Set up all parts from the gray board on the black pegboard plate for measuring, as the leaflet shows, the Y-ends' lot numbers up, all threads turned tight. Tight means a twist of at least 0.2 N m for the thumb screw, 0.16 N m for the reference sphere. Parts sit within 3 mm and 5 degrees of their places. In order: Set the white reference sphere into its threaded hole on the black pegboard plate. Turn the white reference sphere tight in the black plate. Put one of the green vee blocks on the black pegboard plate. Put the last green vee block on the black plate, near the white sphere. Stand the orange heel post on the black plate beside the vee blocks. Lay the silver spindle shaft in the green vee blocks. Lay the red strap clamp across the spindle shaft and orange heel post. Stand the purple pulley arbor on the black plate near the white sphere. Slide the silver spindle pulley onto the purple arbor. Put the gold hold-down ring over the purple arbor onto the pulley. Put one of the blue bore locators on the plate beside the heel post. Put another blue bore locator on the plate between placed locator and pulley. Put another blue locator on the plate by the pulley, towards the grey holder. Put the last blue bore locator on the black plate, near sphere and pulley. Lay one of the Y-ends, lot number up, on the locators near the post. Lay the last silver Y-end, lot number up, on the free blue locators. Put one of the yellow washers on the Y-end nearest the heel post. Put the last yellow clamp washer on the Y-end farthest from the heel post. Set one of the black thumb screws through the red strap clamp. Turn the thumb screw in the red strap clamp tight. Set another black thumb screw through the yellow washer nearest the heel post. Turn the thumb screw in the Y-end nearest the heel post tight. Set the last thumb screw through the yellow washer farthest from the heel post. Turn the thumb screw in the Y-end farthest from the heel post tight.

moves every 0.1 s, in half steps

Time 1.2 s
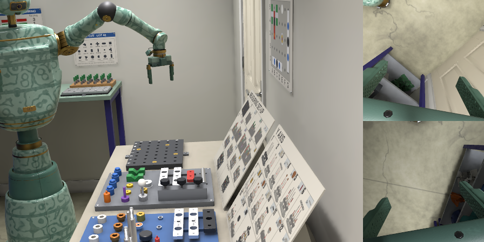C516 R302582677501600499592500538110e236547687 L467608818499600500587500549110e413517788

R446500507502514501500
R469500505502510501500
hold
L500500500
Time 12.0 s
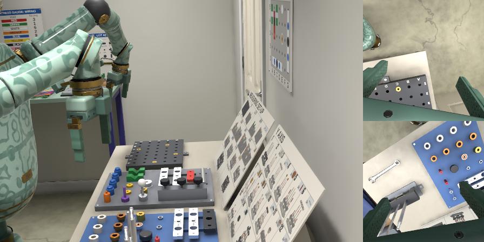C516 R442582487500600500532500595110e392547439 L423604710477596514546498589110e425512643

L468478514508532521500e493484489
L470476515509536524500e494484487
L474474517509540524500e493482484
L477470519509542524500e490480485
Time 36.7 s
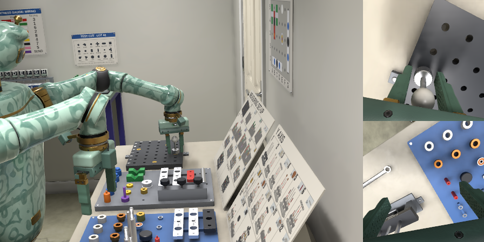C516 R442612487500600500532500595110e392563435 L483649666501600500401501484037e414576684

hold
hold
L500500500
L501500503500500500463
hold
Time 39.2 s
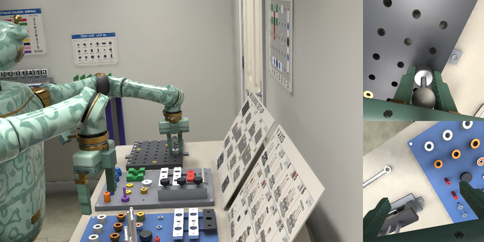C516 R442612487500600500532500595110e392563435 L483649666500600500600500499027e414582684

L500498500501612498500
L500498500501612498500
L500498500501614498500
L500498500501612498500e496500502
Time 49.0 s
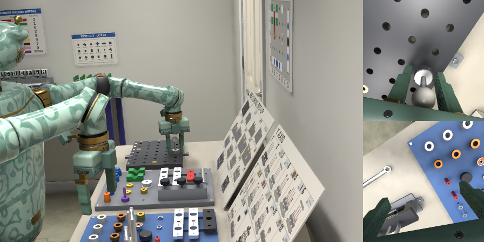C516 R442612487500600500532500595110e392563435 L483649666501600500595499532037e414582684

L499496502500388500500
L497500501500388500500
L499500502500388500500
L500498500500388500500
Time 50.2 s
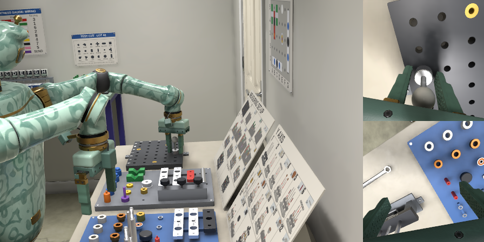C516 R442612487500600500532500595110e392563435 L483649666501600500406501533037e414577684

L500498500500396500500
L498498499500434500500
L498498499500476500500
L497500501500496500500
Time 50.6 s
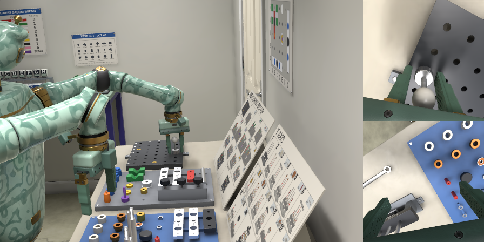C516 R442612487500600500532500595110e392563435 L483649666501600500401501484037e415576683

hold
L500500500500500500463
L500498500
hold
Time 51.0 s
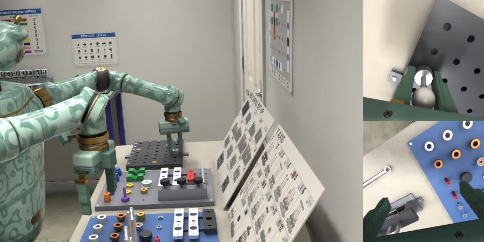C516 R442612487500600500532500595110e392563435 L483649666501600500401501483027e415576683

hold
L500498500500508500500
L500498500500546500500
L500498500500588500500
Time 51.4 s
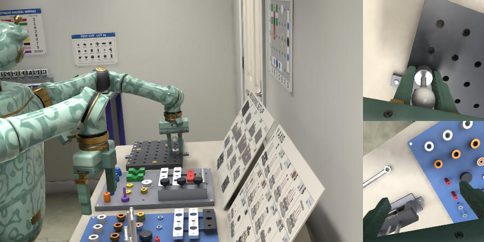C516 R442612487500600500532500595110e392563435 L483649666501600500400501506027e415577684

L500498500500608500500e500502500
L500498500500612500500
L500498500500612500500
L500498500500612500500
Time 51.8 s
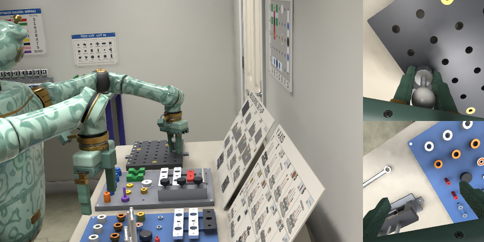C516 R442612487500600500532500595110e392563435 L483649666501600500436500577027e414578684

L500498500501612498500
L500498500501612498500
L500498500500614500500
L500498500502612501500e497502501
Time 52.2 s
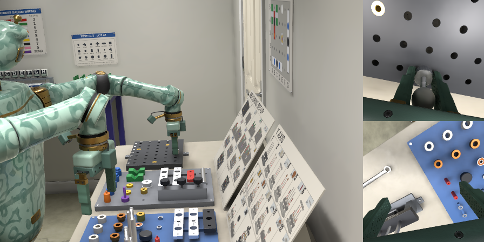C516 R442612487500600500532500595110e392563435 L483649666501600500514500599027e414581684

L500498500501612498500
L500498500501612498500
L500498500503612499500
L500498500501612498500
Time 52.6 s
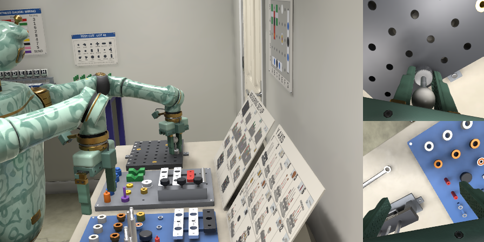C516 R442612487500600500532500595110e392563435 L483649666500600500582500557027e414582684

L500498500501612498500e503502499
L500498500501612498500
L500498500501612498500
L500498500501612498500
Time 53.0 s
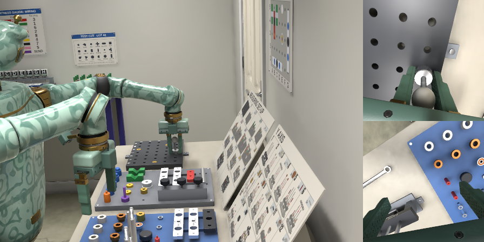C516 R442612487500600500532500595110e392563435 L483649666500600500598500479027e414583684

L500498500501612498500
L500498500501612498500
L500496500501612498500e496500502
L500496500501612498500
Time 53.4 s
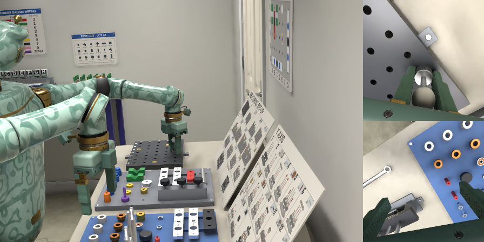C516 R442612487500600500532500595110e392563435 L483649666500600500551500414027e413584685

L500496500501612498500
L500496500500612500500
L500496500500614500500
L500496500501606498500
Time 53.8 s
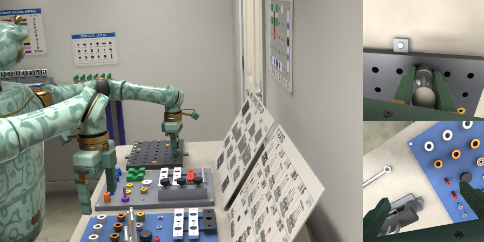C516 R442612487500600500532500595110e392563435 L483649666500600500481500402027e413586685

L500496500500566500500
L500496500500524500510
hold
L498498499500500500500
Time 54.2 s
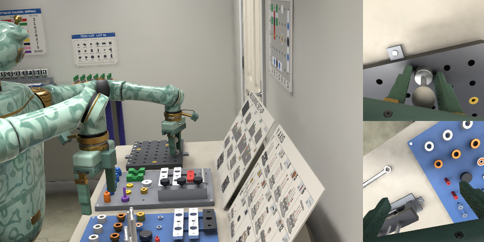C516 R442612487500600500532500595110e392563435 L483649666501600500453501412037e413587685

hold
L500500500500492500500
L500500500500454500500e497490501
L498500499500414500500
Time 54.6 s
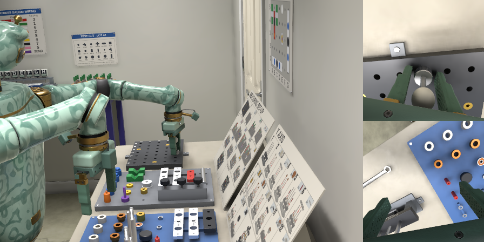C516 R442612487500600500532500595110e392563435 L483649666501600500474501403037e413586685

L498498499500392500500
L497500501500388500500
L499500502500388500500
L500498500500388500500
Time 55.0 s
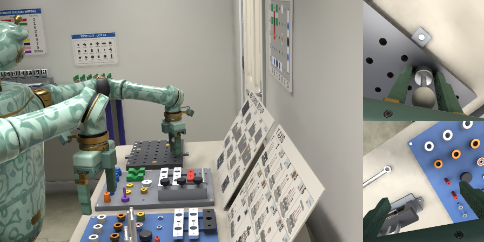C516 R442612487500600500532500595110e392563435 L483649666500600501553500415037e413585685

L500498500498388499500e500488500
L500498500498388499500
L497498501500388500500
L498500499500388500500
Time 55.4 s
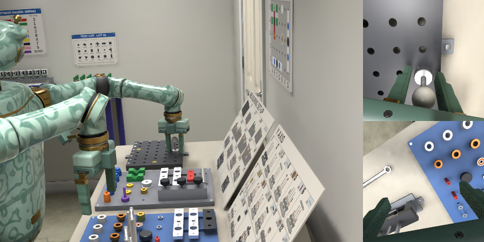C516 R442612487500600500532500595110e392563435 L483649666501600500598499481037e413583685

L500500500500388500500
L500498500500388500500
L498498499500388500500e504486498
L498498499500388500500
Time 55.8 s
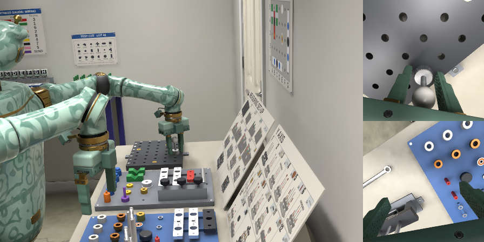C516 R442612487500600500532500595110e392563435 L483649666501600501581499559037e414582684

L500498500498388499500
L499500502498388499500
L499500502500388500500
L497498501499388502500
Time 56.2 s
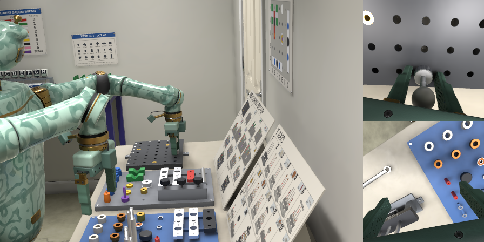C516 R442612487500600500532500595110e392563435 L483649666501600501511499599037e414580684

L498498499498388499500
L500500500498388499500e500490500
L500500500500388500500
L500498500500388500500
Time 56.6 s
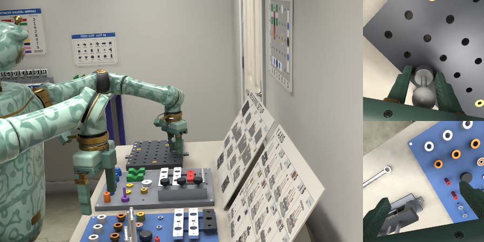C516 R442612487500600500532500595110e392563435 L483649666501600501434500576037e414579684

L498498499500388500500
L497498501498388499500e501488498
L499498502498388499500
L500498500500396500500
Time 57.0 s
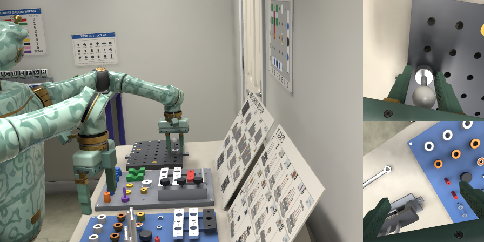C516 R442612487500600500532500595110e392563435 L483649666501600500401501513037e414577684

L498500499500434500500
L500498500500476500500
L497498501500496500500
hold
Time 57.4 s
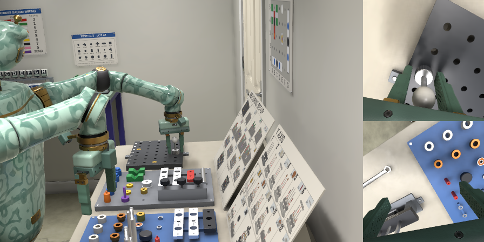C516 R442612487500600500532500595110e392563435 L483649666501600501401501484037e415576683

hold
L500500500
L500502500500500500463
hold
hold
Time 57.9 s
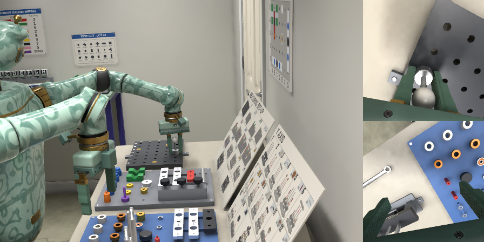C516 R442612487500600500532500595110e392563435 L483649666501600501401501484027e415576683

hold
L500500500500508500500
L500500500500544500500
L500500500500582500500
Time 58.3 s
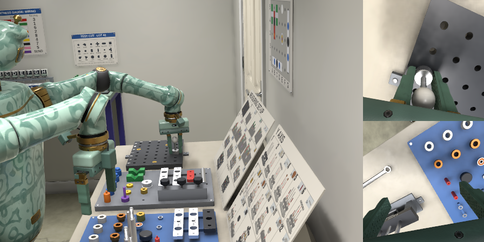C516 R442612487500600500532500595110e392563435 L483649666501600501401501490027e415577683

L500500500500600500500
L500500500500606500500e500500500
L500500500500606500500
L500500500500606500500
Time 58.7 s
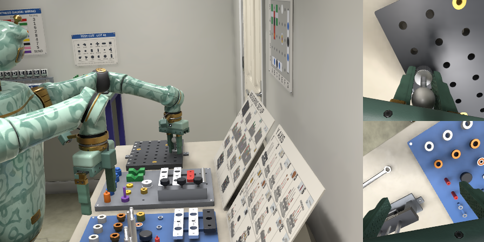C516 R442612487500600500532500595110e392563435 L483649666501600500425500566027e414578684

L500500500500606500500
L500500500500606500500
L500500500500604500500
L500500500500604500500
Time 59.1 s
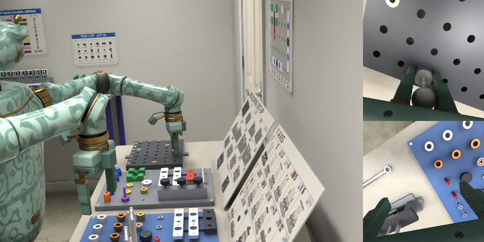C516 R442612487500600500532500595110e392563435 L483649666501600500484500599027e414580684

L500500500500606500500
L500500500501606498500e499504502
L500500500501606498500
L500500500502606501500
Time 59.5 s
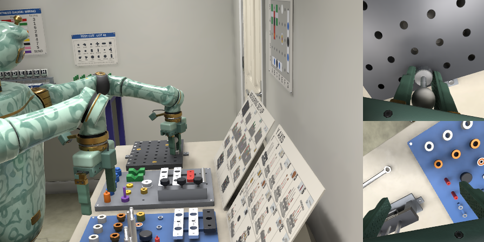C516 R442612487500600500532500595110e392563435 L483649666501600500565500576027e414582684

L500500500503606499500
L500498500501604498500
L500498500501606498500e500500500
L500498500501606498500
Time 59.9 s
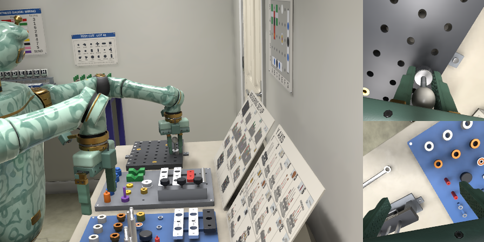C516 R442612487500600500532500595110e392563435 L483649666500600500598500518027e414583684

L500498500501606498500
L500498500501606498500
L500498500500606500500
L500498500500606500500
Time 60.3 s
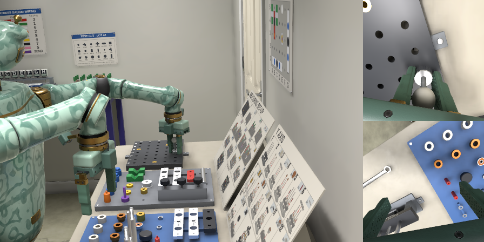C516 R442612487500600500532500595110e392563435 L483649666500600500577500437027e413584685

L500498500500608500500
L498498499500608500500e503500499
L498500499500604500500
L498500499500598500500
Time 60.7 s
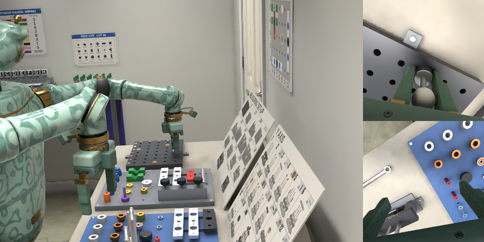C516 R442612487500600500532500595110e392563435 L483649666501600501512500401027e414585684

L498500499500596500500
L498498499500590500500
L500498500500560500500
hold
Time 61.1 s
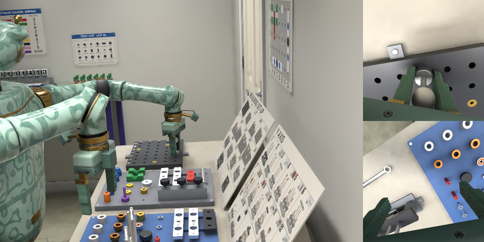C516 R442612487500600500532500595110e392563435 L483649666500600500455500411027e413586685

hold
hold
L498498499500502500511
hold
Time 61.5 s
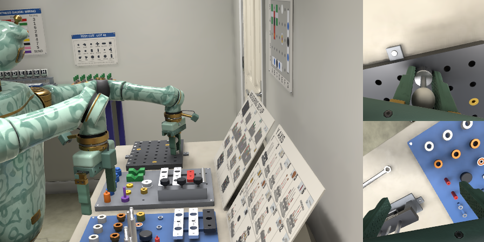C516 R442612487500600500532500595110e392563435 L483649666500600500454501411027e413587685

hold
L499500502
L499500502500480500500
L500500500500444500500
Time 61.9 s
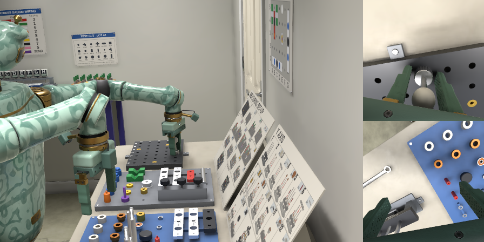C516 R442612487500600500532500595110e392563435 L483649666500600500463500407038e413586685

L498498499500416500500
L498498499500408500500e500488500
L500498500501408498500
L500498500501408498500
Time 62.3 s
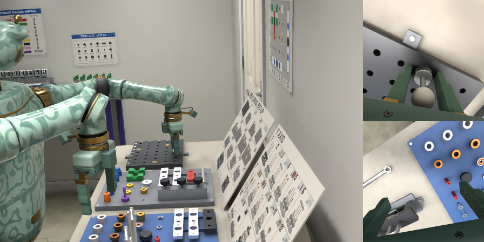C516 R442612487500600500532500595110e392563435 L483649666501600501528500404038e413585685

L498500499500408500500
L499500502498408499500
L499498502498408499500
L498498499500408500500
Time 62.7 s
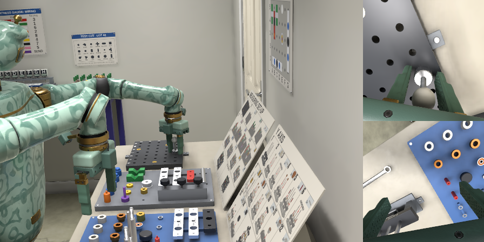C516 R442612487500600500532500595110e392563435 L483649666501600500577499437038e413584685

L498490499500428500500
L500474500500464500500
L499458502e496480502
L498446499
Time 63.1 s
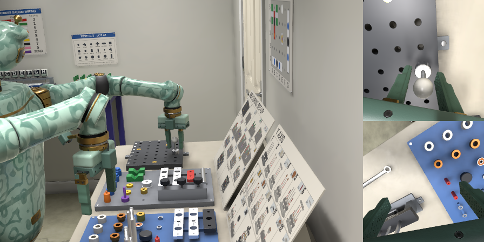C516 R442612487500600500532500595110e392563435 L483643666501600501594499465038e413582685

L498440499
L500438500
L497444498499496502497
L490452489499490502497
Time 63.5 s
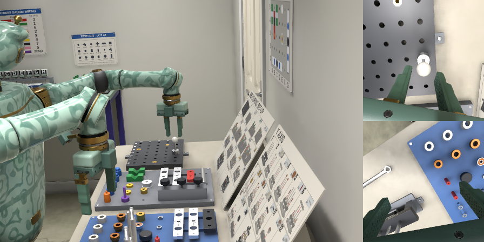C516 R442612487500600500532500595110e392563435 L483631665501600500594499467035e413578685

L485470479500480500500
L478490470500470500500
L475504468500464500500
L473508467499464502500
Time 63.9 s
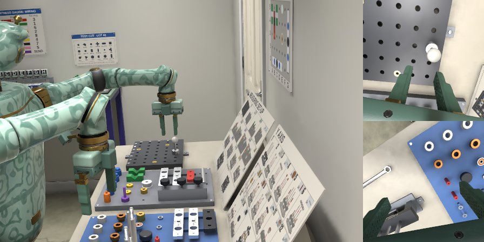C516 R442612487500600500532500595110e392563435 L478629659501600500599499489035e411577686

L473510467499462502500
L473508467499462502500
L475508468500462500500
L475508468500462500500
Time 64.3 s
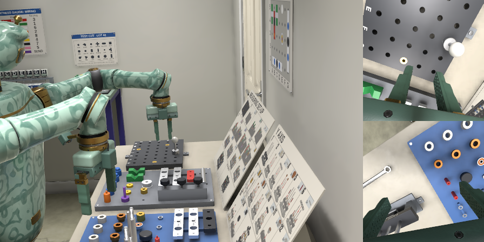C516 R442612487500600500532500595110e392563435 L473631652501600501599499517035e409577687

L474508466499462502500
L474506466499462502500
L474506466500462500500
L473508467500462500500
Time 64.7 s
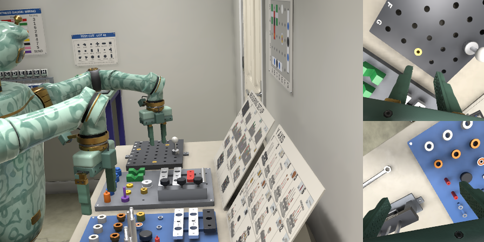C516 R442612487500600500532500595110e392563435 L467633645501600501590499543035e408577687

L475508468499462502500
L475508468499462502500e504490498
L474508466500462500500
L474506466500462500500
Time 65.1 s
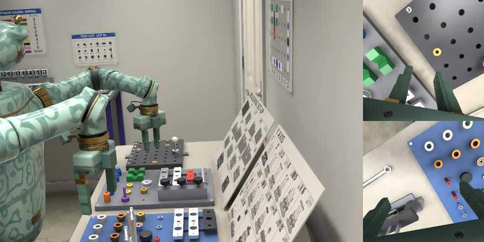C516 R442612487500600500532500595110e392563435 L463634639501600501576499564035e409576687

L473508467500464500500
L475508468500462500500
L475508468497462501500
L475506468497462501500
